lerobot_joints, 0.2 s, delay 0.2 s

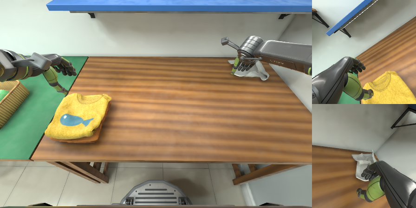R joints 101 43 -120 69 -120 58 -92, 661 -410 57, 14 -4 -99, 70 -70 13, 35, tips 15 22 124, 21 72 126, 4 72 125, -12 73 122, -27 75 109. L joints 128 82 -115 131 67 -63 56, 440 298 178, 18 -7 -98, -98 0 -18, 63, tips 15 -8 125, 21 -85 125, 4 -86 125, -12 -86 122, -27 -88 109. Torso joints 305. Base. Head 0 52. Camera 97 0 487, 62 0 -78, 0 -100 0
{"right_j1.pos": 101.4, "right_j2.pos": 43.1, "right_j3.pos": -120.4, "right_j4.pos": 69.1, "right_j5.pos": -120.2, "right_j6.pos": 57.7, "right_j7.pos": -91.9, "right_grip.pos": 37, "right_thumb_x.pos": 15.1, "right_thumb_y.pos": 21.6, "right_thumb_z.pos": 124.3, "right_index_x.pos": 20.9, "right_index_y.pos": 72.1, "right_index_z.pos": 125.6, "right_middle_x.pos": 4.2, "right_middle_y.pos": 72.0, "right_middle_z.pos": 125.4, "right_ring_x.pos": -12.2, "right_ring_y.pos": 73.0, "right_ring_z.pos": 121.7, "right_little_x.pos": -27.3, "right_little_y.pos": 75.4, "right_little_z.pos": 109.2, "left_j1.pos": 127.8, "left_j2.pos": 82.2, "left_j3.pos": -114.6, "left_j4.pos": 131.1, "left_j5.pos": 66.9, "left_j6.pos": -63.3, "left_j7.pos": 56.3, "left_grip.pos": 65, "left_thumb_x.pos": 15.2, "left_thumb_y.pos": -8.0, "left_thumb_z.pos": 124.6, "left_index_x.pos": 20.8, "left_index_y.pos": -85.4, "left_index_z.pos": 125.5, "left_middle_x.pos": 4.0, "left_middle_y.pos": -85.8, "left_middle_z.pos": 125.4, "left_ring_x.pos": -12.4, "left_ring_y.pos": -85.9, "left_ring_z.pos": 121.7, "left_little_x.pos": -27.4, "left_little_y.pos": -87.9, "left_little_z.pos": 109.3, "t1.pos": 304.7, "forward.pos": 0.0, "left.pos": 0.0, "turn_left.pos": 0.0, "pan.pos": -0.1, "tilt.pos": 51.5}

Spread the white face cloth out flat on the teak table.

{"right_j1.pos": 96.6, "right_j2.pos": 37.3, "right_j3.pos": -117.8, "right_j4.pos": 50.9, "right_j5.pos": -113.4, "right_j6.pos": 51.8, "right_j7.pos": -103.7, "right_grip.pos": 37, "right_thumb_x.pos": 15.2, "right_thumb_y.pos": 21.3, "right_thumb_z.pos": 124.4, "right_index_x.pos": 20.9, "right_index_y.pos": 72.3, "right_index_z.pos": 125.6, "right_middle_x.pos": 4.1, "right_middle_y.pos": 72.1, "right_middle_z.pos": 125.0, "right_ring_x.pos": -12.2, "right_ring_y.pos": 72.9, "right_ring_z.pos": 121.7, "right_little_x.pos": -27.3, "right_little_y.pos": 75.7, "right_little_z.pos": 109.2, "left_j1.pos": 127.8, "left_j2.pos": 82.3, "left_j3.pos": -114.6, "left_j4.pos": 131.2, "left_j5.pos": 66.9, "left_j6.pos": -63.3, "left_j7.pos": 56.3, "left_grip.pos": 65, "left_thumb_x.pos": 15.2, "left_thumb_y.pos": -8.3, "left_thumb_z.pos": 124.6, "left_index_x.pos": 20.8, "left_index_y.pos": -86.0, "left_index_z.pos": 125.3, "left_middle_x.pos": 3.9, "left_middle_y.pos": -85.9, "left_middle_z.pos": 125.2, "left_ring_x.pos": -12.4, "left_ring_y.pos": -85.9, "left_ring_z.pos": 121.7, "left_little_x.pos": -27.4, "left_little_y.pos": -88.1, "left_little_z.pos": 109.3, "t1.pos": 304.7, "forward.pos": -0.1, "left.pos": 0.1, "turn_left.pos": 0.0, "pan.pos": 0.1, "tilt.pos": 51.5}
